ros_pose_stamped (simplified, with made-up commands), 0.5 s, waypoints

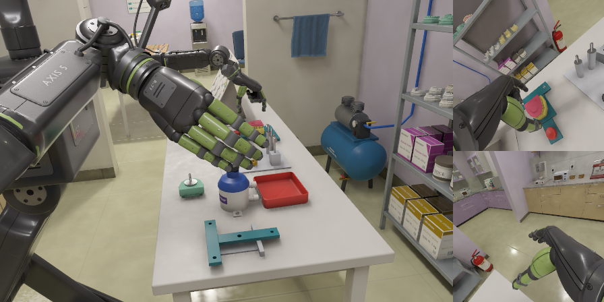R 418 -344 328, 73 18 -66, 24 -97 0, 96, tips 15 -12 123, 21 106 124, 4 106 125, -13 107 122, -28 104 102. L 577 409 120, 1 1 -100, -99 10 -1, 50, tips 15 -2 125, 15 -92 125, 6 -43 74, -10 -40 66, -22 -39 60. Base. Camera 355 -784 497, 9 91 -41, 99 -13 -6
right_pose: {position: {x: 0.4185, y: -0.3437, z: 0.3283}, orientation: {x: -0.903, y: -0.112, z: -0.412, w: 0.051}}
right_gripper: {position: 0.0960}
right_thumb: {thumb_x: 0.0150, thumb_y: -0.0120, thumb_z: 0.1231}
right_index: {index_x: 0.0211, index_y: 0.1057, index_z: 0.1242}
right_middle: {middle_x: 0.0040, middle_y: 0.1064, middle_z: 0.1253}
right_ring: {ring_x: -0.0125, ring_y: 0.1067, ring_z: 0.1216}
right_little: {little_x: -0.0281, little_y: 0.1044, little_z: 0.1022}
left_pose: {position: {x: 0.5771, y: 0.4093, z: 0.1200}, orientation: {x: -0.670, y: 0.742, z: 0.002, w: 0.006}}
left_gripper: {position: 0.0502}
left_thumb: {thumb_x: 0.0151, thumb_y: -0.0023, thumb_z: 0.1246}
left_index: {index_x: 0.0148, index_y: -0.0916, index_z: 0.1253}
left_middle: {middle_x: 0.0065, middle_y: -0.0434, middle_z: 0.0742}
left_ring: {ring_x: -0.0100, ring_y: -0.0402, ring_z: 0.0660}
left_little: {little_x: -0.0216, little_y: -0.0388, little_z: 0.0599}
base: {forward: 0.0000, left: 0.0000, turn_left: 0.000}

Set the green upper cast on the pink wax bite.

right_pose: {position: {x: 0.4180, y: -0.3439, z: 0.3285}, orientation: {x: -0.903, y: -0.112, z: -0.412, w: 0.052}}
right_thumb: {thumb_x: 0.0149, thumb_y: -0.0120, thumb_z: 0.1231}
right_index: {index_x: 0.0211, index_y: 0.1056, index_z: 0.1242}
right_ring: {ring_x: -0.0126, ring_y: 0.1067, ring_z: 0.1216}
left_pose: {position: {x: 0.4819, y: 0.2718, z: 0.1131}, orientation: {x: -0.437, y: 0.900, z: 0.001, w: 0.004}}
left_gripper: {position: 0.0507}
left_thumb: {thumb_x: 0.0145, thumb_y: -0.0018, thumb_z: 0.1245}
left_index: {index_x: 0.0149, index_y: -0.0918, index_z: 0.1253}
left_middle: {middle_x: 0.0065, middle_y: -0.0434, middle_z: 0.0743}
left_ring: {ring_x: -0.0100, ring_y: -0.0403, ring_z: 0.0660}
left_little: {little_x: -0.0214, little_y: -0.0388, little_z: 0.0599}
base: {forward: 0.0000, left: -0.0001, turn_left: 0.000}
